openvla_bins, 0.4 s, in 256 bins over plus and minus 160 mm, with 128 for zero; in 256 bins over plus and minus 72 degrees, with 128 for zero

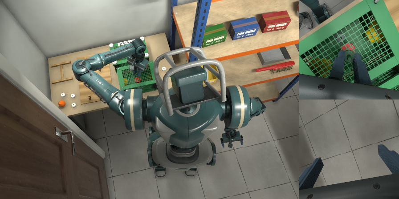R 563 305 1763, 30 62 72, -95 19 24, 110. L -72 -149 1465, -8 57 82, -84 -48 25, 18. Base. Camera 2205, -5 -39 -92

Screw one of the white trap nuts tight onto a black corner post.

128 128 128 128 128 128 255 121 122 111 128 128 128 92 128 128 128
